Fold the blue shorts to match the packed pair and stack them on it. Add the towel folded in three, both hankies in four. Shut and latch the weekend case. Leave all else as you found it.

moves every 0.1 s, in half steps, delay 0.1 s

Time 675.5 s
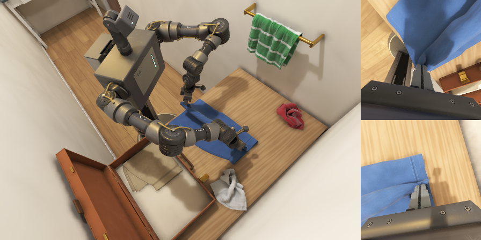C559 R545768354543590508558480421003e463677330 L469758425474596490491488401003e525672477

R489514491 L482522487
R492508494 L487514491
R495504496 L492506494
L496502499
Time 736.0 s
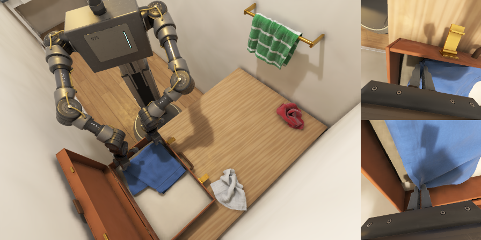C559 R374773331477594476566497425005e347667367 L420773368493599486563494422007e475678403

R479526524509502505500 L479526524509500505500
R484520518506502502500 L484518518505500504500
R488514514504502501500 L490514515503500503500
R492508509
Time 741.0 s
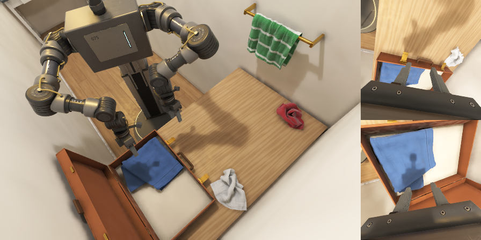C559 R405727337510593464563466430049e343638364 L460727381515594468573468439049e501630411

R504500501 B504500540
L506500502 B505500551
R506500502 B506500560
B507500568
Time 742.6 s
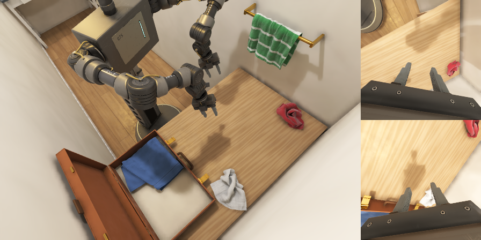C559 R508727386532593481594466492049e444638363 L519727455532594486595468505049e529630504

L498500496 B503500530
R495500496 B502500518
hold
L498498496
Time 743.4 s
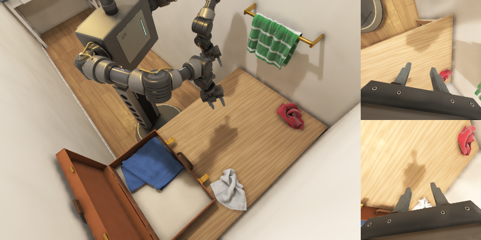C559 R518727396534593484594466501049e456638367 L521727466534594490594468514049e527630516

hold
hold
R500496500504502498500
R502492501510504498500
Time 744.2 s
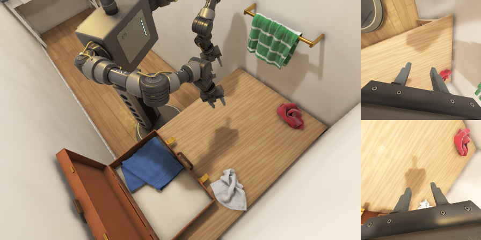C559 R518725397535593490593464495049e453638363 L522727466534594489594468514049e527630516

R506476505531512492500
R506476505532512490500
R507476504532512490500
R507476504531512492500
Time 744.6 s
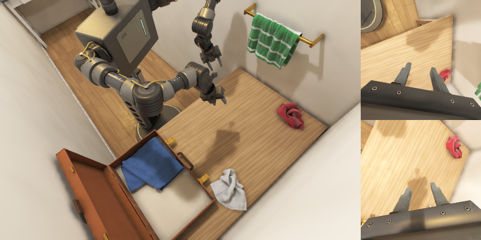C559 R520720398541591507590461479049e447640354 L522727466534594489594468514049e527630516

R507476504531512492500
R507474504531512492500
R507474504532512490500
R506474505532512490500
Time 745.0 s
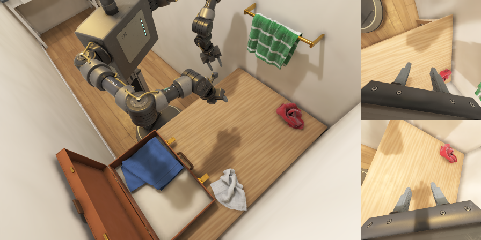C559 R521715398548585521585462463049e441643346 L522727466534594490594468514049e527630516

R506474505531512492500
R509472505531512492500
R509472505531512492500
R507472504530512489500
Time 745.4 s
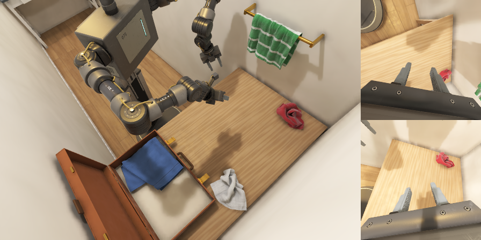C559 R523710399555576534579466448049e434648340 L521727466534594490594468514049e527630516

R507472504530512489500
R507474501531512492500
R509472502531512492500
R507472501531512492500
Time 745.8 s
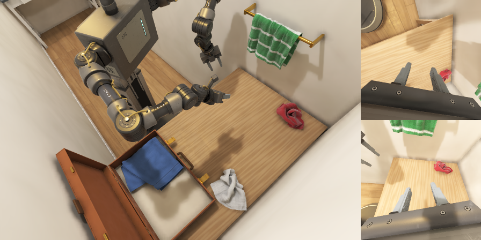C559 R524704400563564544572474435049e428654336 L521727466534594490594468514049e527630516

R507472501532512490500
R507470501532514490500
R507472501530512489500
R507472501529512491500
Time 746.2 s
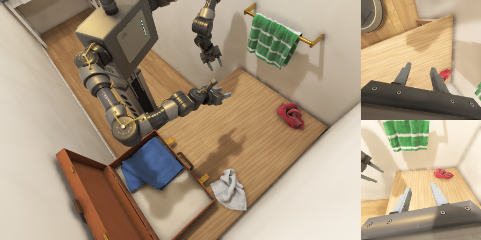C559 R526699400571550550564485425049e422661334 L522727466533594490594468514049e527630516

R507474501528512492500
R507478501525510492500
R506482500518508494500
R503488500514504496500
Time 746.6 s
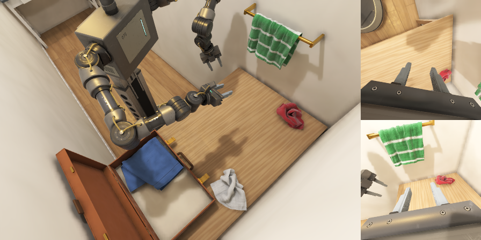C559 R527693400577536552557496418049e419667333 L521727466534594490594468514049e527630516

hold
hold
hold
hold
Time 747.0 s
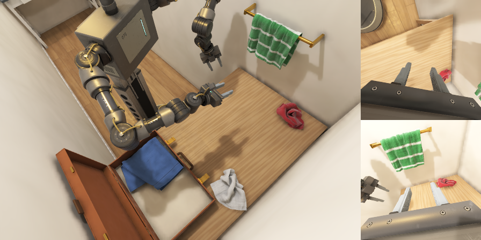C559 R528692400579531553556500417049e417669333 L522727466534594490594468514049e527630516

R500498500500502500500
R499498502
R497494503504502501500 L502498491499504502500
R495490503510500503497 L504498480497510503497
R493484505519502506500 L507498464495516506500
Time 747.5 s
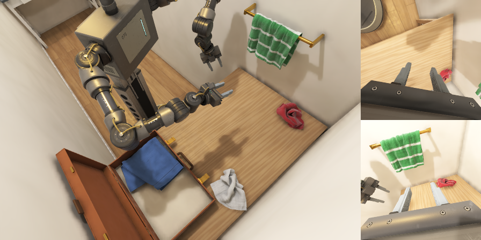C559 R527691400579530553555502416049e417669333 L522726465533594489594469512049e527630516

R492478506525504508496 L508498454494520510500
R489472507531506510500 L510496445492524512495
R488470505534506513496 L509496440491528513492
R486470507534504513500e487502494 L508496438491530513500
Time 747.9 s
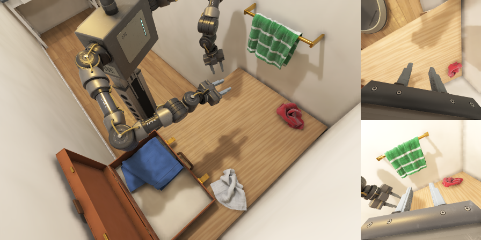C559 R526687401579525555552520417038e416671332 L523726456524595481597475499038e528632519

R486470507535504511500e487502494 L506494437490530512500
R486468504536506513500e485508496 L505494439490530512500
R486470504536504513500e487512497 L504494440488530511500
R486472504536504513500 L504492440485530508500
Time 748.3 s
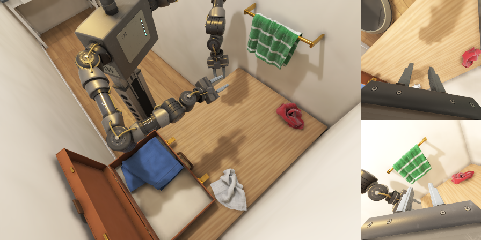C559 R523680402580518558546544423038e413672331 L525725443510595471597484480038e528635519

R486472504536502513497 L504492440484530507497
R486472504534502513500 L502490442484528507497
R486474501534502513500 L500490445484528507500e499510486
R486476501535502514500 L497490448482528509500e499508489
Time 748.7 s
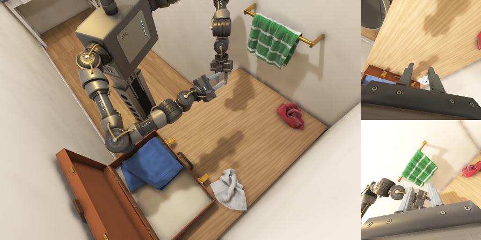C559 R520675403579511560540565436035e411674331 L525723431498592460592486463035e528638517

R486476501536502513500 L495490451481526507500
R487478500536502513500 L493490452480526504500
R486480498536500513500 L492490454479524503500
R484482497535500514500 L491488455477522502500
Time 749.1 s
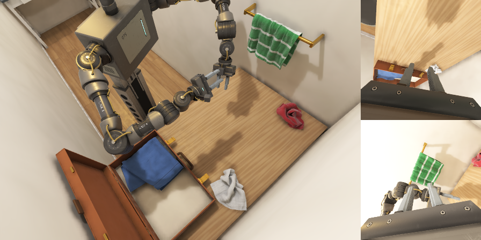C559 R518671403579503561532583454035e408677331 L524721421486586451584484448035e528640515

R485482496535500514500 L488486456476522501500
R487484494535498514500 L485486459476522501500
R487484494536498513500 L484486463476522501500
R485488493536498513500 L482486466476522501500
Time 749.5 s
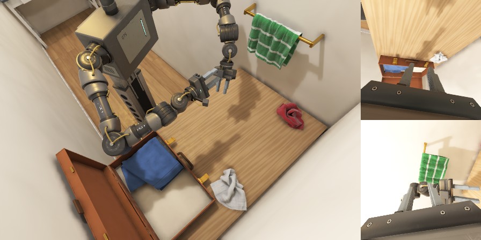C559 R515667402579495561524594476035e405680331 L521719413477577441575476439035e528645513

R485492493535498514500 L478484471474520499500
R487494491535498514500 L475484474473518498500
R486494488536496513500 L474484478471516497500
R488496487535496511500 L473482480473514495500
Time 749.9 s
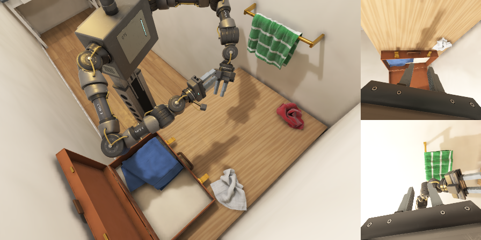C559 R512666400579488560515599501035e401684331 L517716407469566432566464434035e528649514

R489496485535496511500 L473482480473514495500
R488496487535494514500 L471482478473514495500
R487498484535494514500 L473482480470512495500
R487498484536494513500 L473480482471510494500e498524512
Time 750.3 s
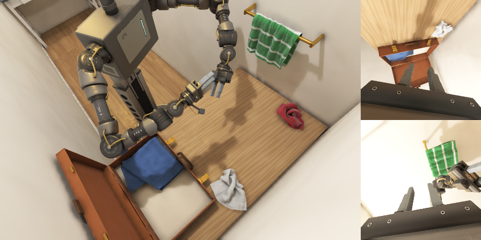C559 R510665397578480559505596526035e397689333 L511712403463553424558449437035e528655516

R489498485535494511500 L473480485470508493500e498524512
R489500485535494511500 L471480488471506491500
R491504482535492511500 L468482491469504490500
R493506481535492511500 L468478494469504490500
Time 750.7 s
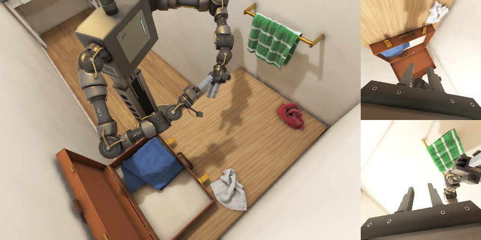C559 R507665394578472556496587548035e394693334 L506709400462539416552434446035e527660518

R494508479535492511500 L469480497469504490500
R493510481535492514500e486516507 L469478500469504490500
R496508480535492514500 L469480503469502490500
R496508480535492511500 L471480504471498488500
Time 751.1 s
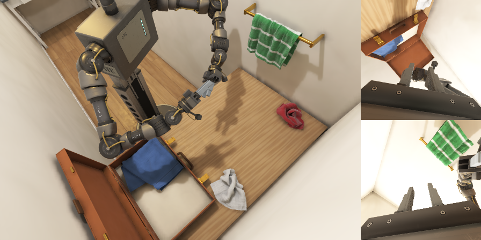C559 R506666391577466553487574566035e391697336 L500705399462525411546422458035e527667522

R497510479536490510500 L473478504472494487500
R497512479536488510500 L473478504472492487500
R498510477536488510500 L474480506470492485500
R501512477533490510500 L475482508472492484500
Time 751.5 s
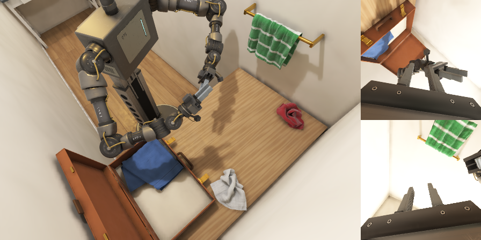C559 R505669386577458549476552582035e389701338 L494700400467509406539411478035e525674525

R503514479533490510500 L478480510472492484500
R507512480533490510500 L482480511473490485500
R509514484536488510500 L486480514473488485500
R510512482535488509500 L491480513475484484500e485532508
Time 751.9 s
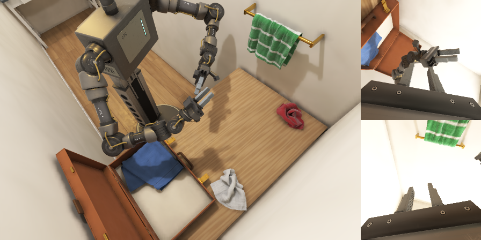C559 R506671381576453544467530590035e388706342 L490696402473494404530404498035e522682528

R511514483535486509500 L491482516476482482500
R511512481535486509500 L494482516477480483500
R513514482535486509500 L496484515477480483500
R514512480535488509500 L500482513477480483500
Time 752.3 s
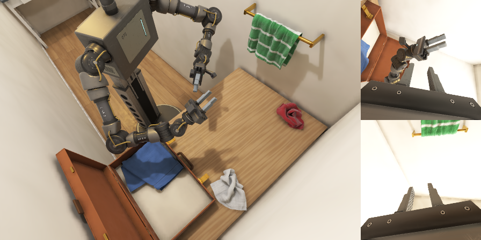C559 R508674378575447539457505590035e390711347 L489693405484481403517403517035e519688530

R516512482535488509500 L501482511477480483500
R517512480536486507500 L507484511480478483500
R518512481535486506500 L513486509483474483500
R521510484535486506500 L519486511486470483500
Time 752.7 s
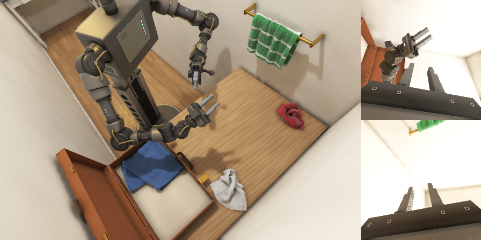C559 R511676374575442533449481584035e393715352 L490689407495468405502405532035e514696530

R524510487535486506500 L522486514486470483500
R526510488535484506500 L525486516486470483500
R528510489535484506500 L527488518486470483500
R530508489535484506500 L528490519489468482500e480526493
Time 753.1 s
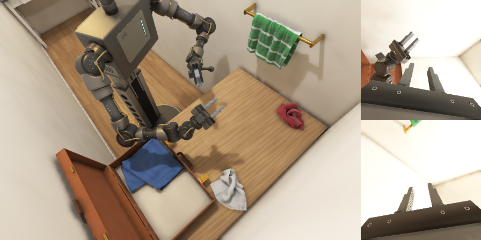C559 R516678371574438526442461571035e398719359 L494687410510459409483410539035e510703530

R530508489533486504500 L531490519491466482500e481522492
R530506489531486503500 L535490517493466484500e482520490
R531508492533484502500 L540492515495466485500
R535506493533484502500 L544492513496464486500
